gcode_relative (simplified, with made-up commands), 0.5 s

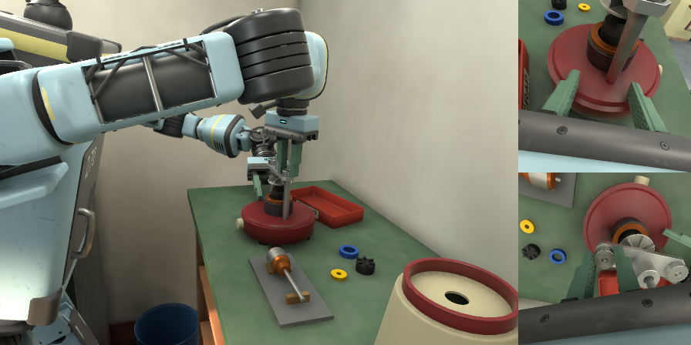R 482 -10 169, 0 1 -100, -48 87 1, 24. L 488 105 66, -7 -89 -45, -100 8 0, 60. Base. Camera 221 -726 399, 25 92 -30, 97 -25 3

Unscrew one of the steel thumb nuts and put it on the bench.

T1 G91 G1 X0.0 Y-0.2 Z1.3 A-0.1 B-0.1 C56.9 S0.0
